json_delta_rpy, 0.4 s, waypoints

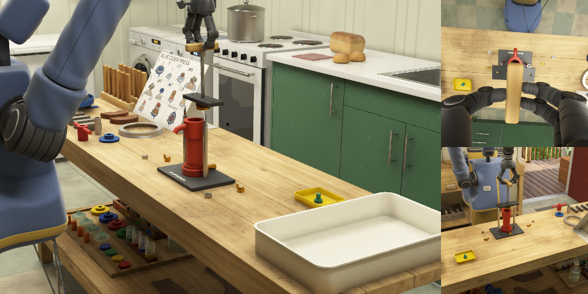R 652 -36 419, 1 0 -100, -5 100 0, 20, tips 0 -23 158, 15 19 160, -15 19 160. Camera -332 -1966 742, 46 84 -28, 88 -48 0

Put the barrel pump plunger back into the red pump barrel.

{"arm": {"position": {"x": -25.9, "y": 1.7, "z": -9.5}, "rotation": {"roll": 0.3, "pitch": 0.6, "yaw": 0.0}, "grip": 0.03, "thumb": {"thumb_x": 0.0, "thumb_y": 16.0, "thumb_z": -8.5}, "index": {"index_x": 0.0, "index_y": -13.7, "index_z": -6.8}, "middle": {"middle_x": 0.0, "middle_y": -13.7, "middle_z": -6.8}}}
